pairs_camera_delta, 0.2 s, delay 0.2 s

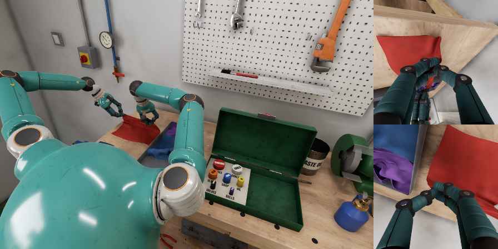R -189 -14 1056, 13 62 77, -99 16 4, 0, tips 0 -3 142, 12 4 145, -12 5 146. L -370 -60 1110, 52 59 62, 19 -78 59, 0, tips 0 0 144, 12 -1 146, -12 -4 147. Base. Camera 665, 5 -83 -55

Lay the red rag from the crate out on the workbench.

R: position x=-9 y=+21 z=-11 rotation rx=-0.1 ry=+0.0 rz=+0.1 thumb thumb_x=+0 thumb_y=+13 thumb_z=-7 index index_x=+0 index_y=-11 index_z=-6 middle middle_x=+0 middle_y=-14 middle_z=-7 | L: position x=-9 y=+21 z=-10 rotation rx=-0.5 ry=+0.0 rz=+0.0 thumb thumb_x=+0 thumb_y=-18 thumb_z=-11 index index_x=+0 index_y=+16 index_z=-9 middle middle_x=+0 middle_y=+15 middle_z=-8
